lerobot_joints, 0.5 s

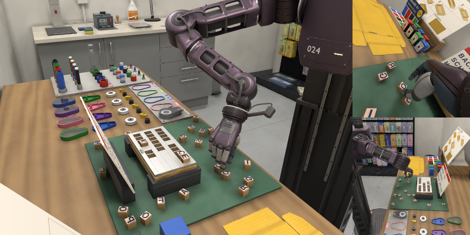R joints 78 39 -120 128 17 -67 97, 398 -64 56, 0 0 -100, 96 28 0, 14, tips 13 20 104, 13 58 105, 6 36 62, -8 34 55, -18 33 50. Torso joints 745. Base. Camera 867 297 491, -57 -68 -46, -77 64 0
{"j1.pos": 77.7, "j2.pos": 39.3, "j3.pos": -120.1, "j4.pos": 127.6, "j5.pos": 17.3, "j6.pos": -67.2, "j7.pos": 97.2, "grip.pos": 18, "thumb_x.pos": 12.8, "thumb_y.pos": 20.2, "thumb_z.pos": 104.2, "index_x.pos": 13.2, "index_y.pos": 58.0, "index_z.pos": 105.4, "middle_x.pos": 5.6, "middle_y.pos": 36.5, "middle_z.pos": 61.9, "ring_x.pos": -8.3, "ring_y.pos": 33.6, "ring_z.pos": 55.0, "little_x.pos": -18.0, "little_y.pos": 32.9, "little_z.pos": 49.6, "t1.pos": 745.4, "forward.pos": 0.0, "left.pos": 0.0, "turn_left.pos": 0.0}

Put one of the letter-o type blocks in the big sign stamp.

{"j1.pos": 74.1, "j2.pos": 38.5, "j3.pos": -120.5, "j4.pos": 123.8, "j5.pos": 13.9, "j6.pos": -64.8, "j7.pos": 97.1, "grip.pos": 9, "thumb_x.pos": 12.8, "thumb_y.pos": 22.3, "thumb_z.pos": 104.8, "index_x.pos": 13.2, "index_y.pos": 56.4, "index_z.pos": 105.4, "middle_x.pos": 5.4, "middle_y.pos": 36.5, "middle_z.pos": 62.4, "ring_x.pos": -8.3, "ring_y.pos": 33.6, "ring_z.pos": 55.6, "little_x.pos": -18.1, "little_y.pos": 32.9, "little_z.pos": 50.3, "t1.pos": 745.4, "forward.pos": 0.0, "left.pos": -0.1, "turn_left.pos": 0.0}
